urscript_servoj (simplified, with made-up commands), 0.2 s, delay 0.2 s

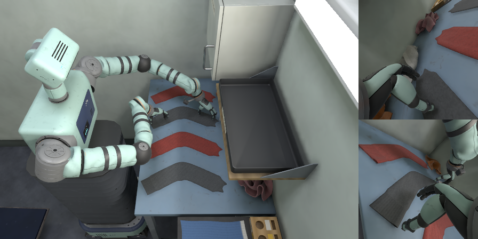R joints 74 -4 -82 85 57 -95 110, 349 212 56, -1 0 -100, 89 46 -1, 67, tips 13 0 105, 18 79 105, 4 80 105. L joints 55 51 -56 72 82 -49 17, 615 255 39, 0 0 -100, -89 45 0, 68, tips 13 1 105, 18 -79 105, 4 -79 105. Torso joints 267. Base. Camera 485 -621 1072, -2 63 -77, 100 0 -2
right: servoj([1.2967, -0.0711, -1.4271, 1.4882, 0.9962, -1.6636, 1.9170])
right: rq_move(42)
right: set_thumb([0.013, 0.000, 0.105])
right: set_index([0.018, 0.079, 0.105])
right: set_middle([0.004, 0.080, 0.105])
left: servoj([0.9631, 0.8895, -0.9755, 1.2613, 1.4233, -0.8518, 0.2886])
left: rq_move(41)
left: set_thumb([0.013, 0.001, 0.105])
left: set_index([0.018, -0.079, 0.105])
left: set_middle([0.004, -0.079, 0.105])
set_torso([0.267])
set_base([0.000, 0.000, 0.0000])

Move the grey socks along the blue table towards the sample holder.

right: servoj([1.4210, -0.2023, -1.5432, 1.2661, 1.0166, -1.4565, 1.9107])
right: rq_move(41)
right: set_thumb([0.013, -0.001, 0.104])
right: set_middle([0.003, 0.079, 0.105])
left: servoj([0.9650, 0.8888, -0.9761, 1.2623, 1.4220, -0.8539, 0.2919])
left: rq_move(40)
left: set_thumb([0.013, 0.001, 0.104])
left: set_middle([0.004, -0.080, 0.105])
set_base([0.000, 0.000, -0.0001])
